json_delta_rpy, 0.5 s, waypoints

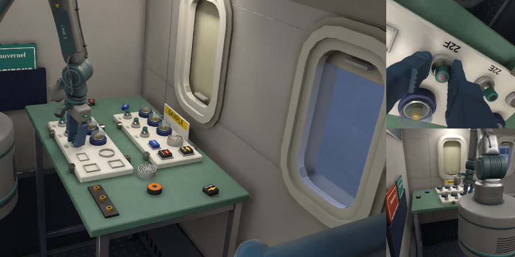R 360 0 44, -2 17 -98, -24 95 17, 27. Base. Camera -18 -1403 755, 47 78 -41, 88 -47 9

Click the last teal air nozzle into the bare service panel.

{"arm": {"position": {"x": -1.2, "y": 1.1, "z": 1.2}, "rotation": {"roll": 0.0, "pitch": 0.1, "yaw": 0.0}, "grip": 0.32}}
